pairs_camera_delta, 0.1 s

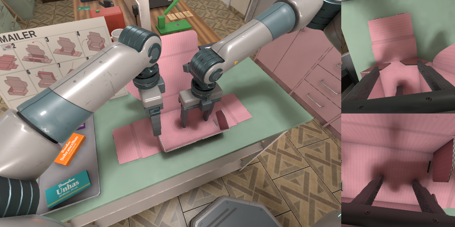R 92 27 639, -1 57 82, 94 -27 20, 80. L -61 17 552, 0 59 80, -33 -76 56, 102. Base. Camera 552, 0 -58 -82

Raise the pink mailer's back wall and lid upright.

R: position x=+1 y=-13 z=-15 rotation rx=+0.0 ry=+0.0 rz=+0.1 grip=+1 | L: position x=-3 y=+5 z=+18 rotation rx=+1.6 ry=-0.4 rz=+0.3 grip=-22 | base forward=+0 left=+0 turn_left=+0.0
